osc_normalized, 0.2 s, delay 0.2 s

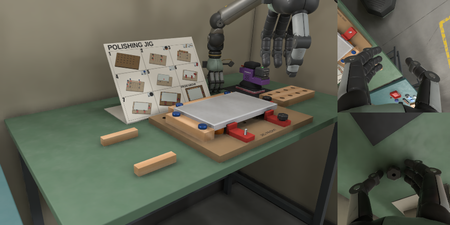R 558 -477 19, 0 1 -100, -41 91 1, 47, tips 0 -33 145, 23 32 147, 0 32 147, -23 32 146. L 381 332 304, 0 0 -100, -19 98 0, 54, tips 0 37 145, 23 -35 146, 0 -35 146, -23 -35 146. Base. Camera 475 886 405, 20 -91 -36, -98 -22 0

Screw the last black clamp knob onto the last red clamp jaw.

[0.000, 0.000, -0.004, 0.000, 0.000, 0.000, 0.24, 0.000, 0.000, 0.000, 0.000, 0.000, 0.000, 0.000, 0.000, 0.000, 0.000, 0.000, 0.000, -0.001, 0.003, 0.000, 0.000, 0.000, 0.000, 0.14, 0.000, 0.000, 0.000, 0.000, 0.000, 0.000, 0.000, 0.000, 0.000, 0.000, 0.000, 0.000, 0.000, 0.000, 0.000]
